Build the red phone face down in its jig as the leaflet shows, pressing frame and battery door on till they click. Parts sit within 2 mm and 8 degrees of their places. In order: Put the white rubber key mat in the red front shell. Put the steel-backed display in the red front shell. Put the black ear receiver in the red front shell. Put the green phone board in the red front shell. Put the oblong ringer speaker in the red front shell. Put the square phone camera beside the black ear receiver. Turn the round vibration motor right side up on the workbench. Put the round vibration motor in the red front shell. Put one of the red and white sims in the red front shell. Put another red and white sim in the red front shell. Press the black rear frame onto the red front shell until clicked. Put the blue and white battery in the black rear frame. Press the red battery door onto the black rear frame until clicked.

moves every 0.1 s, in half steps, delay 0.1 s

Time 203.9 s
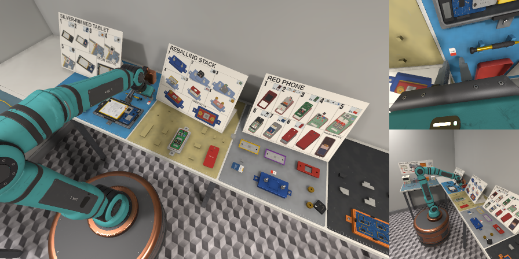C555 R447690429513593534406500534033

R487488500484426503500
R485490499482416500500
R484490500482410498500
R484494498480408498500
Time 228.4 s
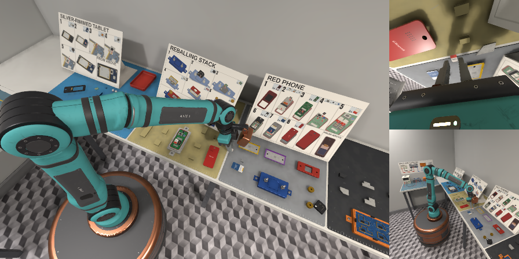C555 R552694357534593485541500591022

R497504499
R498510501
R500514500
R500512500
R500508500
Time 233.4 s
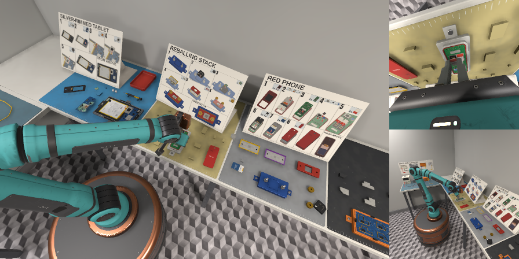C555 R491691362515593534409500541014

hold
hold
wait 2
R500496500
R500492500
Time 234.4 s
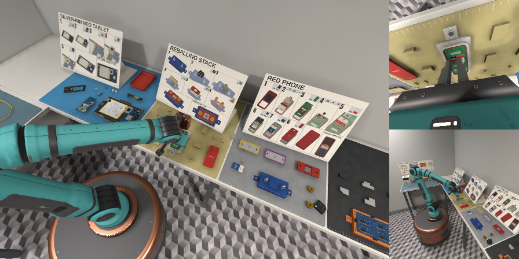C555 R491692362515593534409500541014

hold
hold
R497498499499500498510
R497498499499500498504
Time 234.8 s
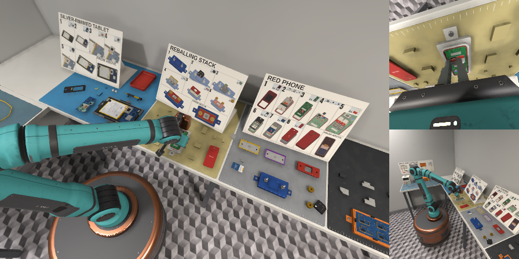C555 R491692362515593534409500541015

hold
R499498498
hold
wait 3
R498486496
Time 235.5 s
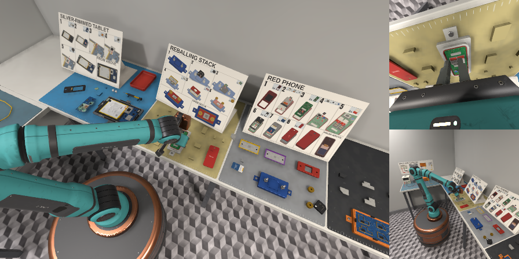C555 R491692362516593534409500541018

R496472495
R486456502
R469446514500498500539
R442442533498492501500
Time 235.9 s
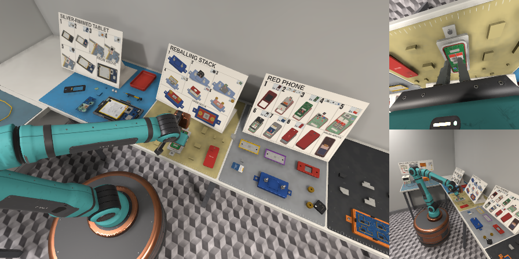C555 R490688362516593534409500541018

R413446550498482501500
R385460566496470502500
R366476574494460502500
R356488579492450503500
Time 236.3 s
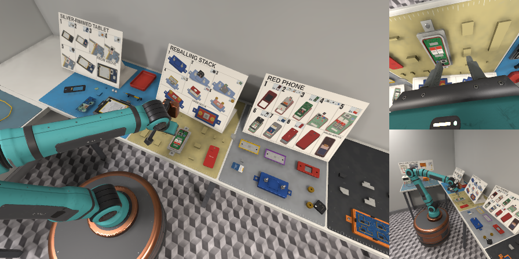C555 R477680370512593534405501531057

R353494580491446505500
R350498579491440504500
R350498579490436503500
R351500579490432501500
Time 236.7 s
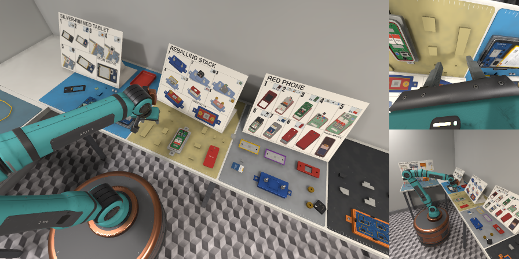C555 R454679383502595530400501503057

R353500580490430500500
R353500579490428499500
R353500580488426500500
R353500578488424498500
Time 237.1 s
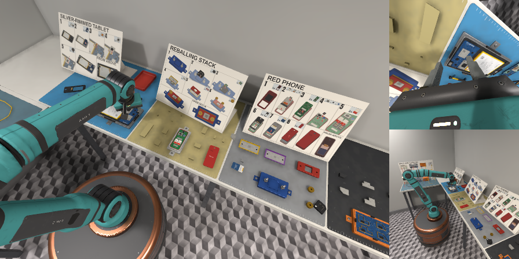C555 R431679395493597523406502466057

R350500582488420497500
R347500585489418494500
R343500586490416493500
R343502585491416492500
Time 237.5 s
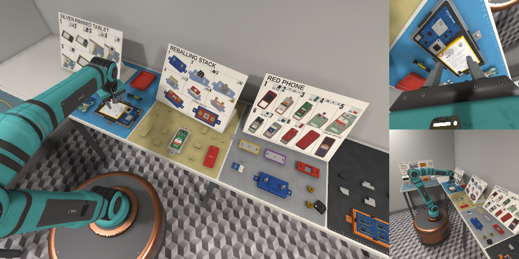C555 R408680408489599512429501430057

R343500586492418491500
R344500588493420490500
R344500590497424490500
R342500589498428490500
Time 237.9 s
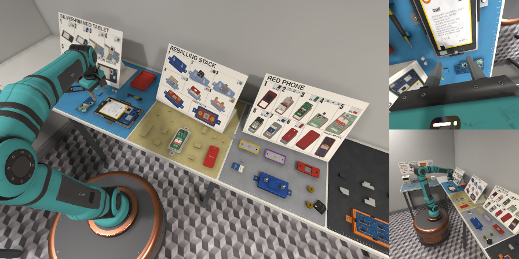C555 R384679422492600503465500406057

R344500590499432490500
R345502589498436492500
R349512590499442492500
R356524584500450494500
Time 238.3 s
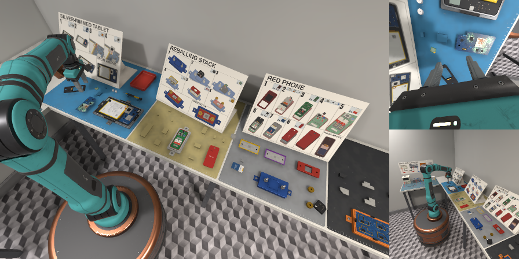C555 R360680437498600500501500400057

R378540570500464496500
R405550555500476498500
R435552536
R461544523
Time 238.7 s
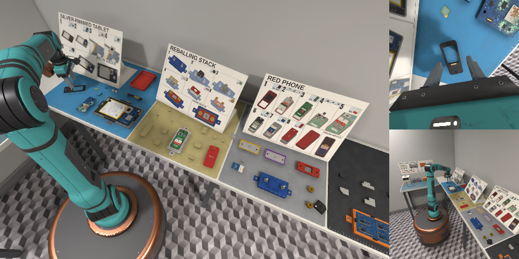C555 R342686448501600499521499402057

R479530510
R491514504
hold
hold
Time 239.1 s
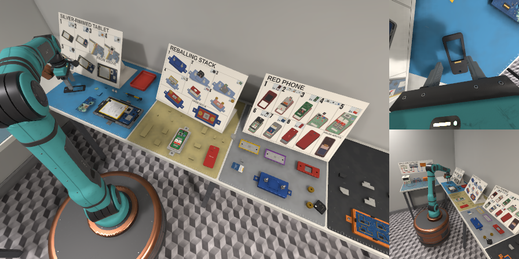C555 R338691450500600500522500403057

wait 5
R503496497
hold
hold
hold
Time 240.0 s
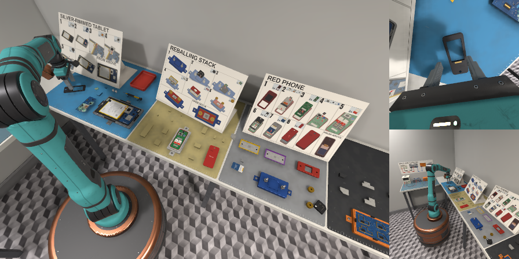C555 R338691450500600500522500403057

R500500498
R501510494
R504522491
R505526487
R505524487
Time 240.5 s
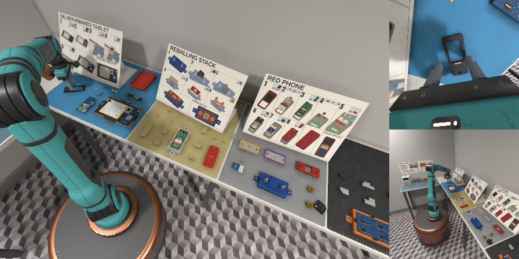C555 R339692449500600500522500403057

R505518489
R502512492
R501506496
hold
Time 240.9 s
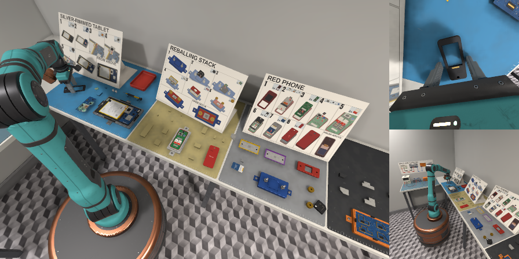C555 R339696448500600500522500403057

R500500498
R500498498502500500479
hold
hold
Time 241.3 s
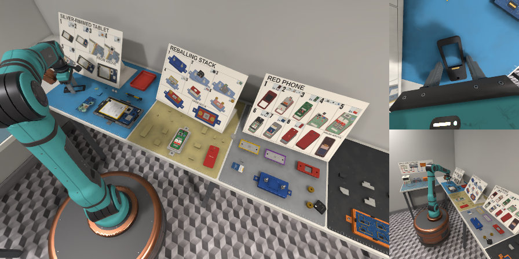C555 R339697448500600500522500403056

hold
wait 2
R501492496
R501486496
R500476498
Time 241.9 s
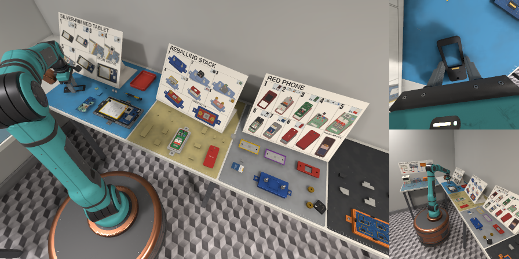C555 R339696448500600500522500403047

R503466497
R512452492
R524440485500502500500
R550432470500508500500
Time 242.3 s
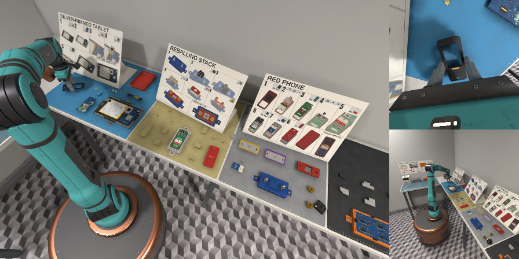C555 R340691447500600500522500403047

R578430456500518500500
R607444439500530500500
R630458427500542500500
R643476420500552498500
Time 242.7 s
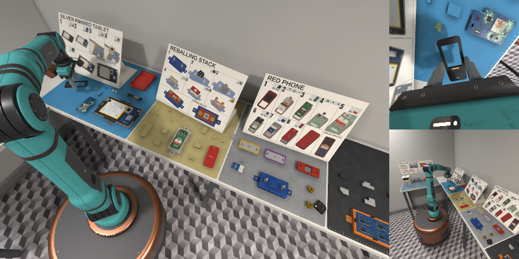C555 R353682441499600500512501401047

R652488417500558498500
R653496414498564498500
R655498414498570498500
R655498414500574498500
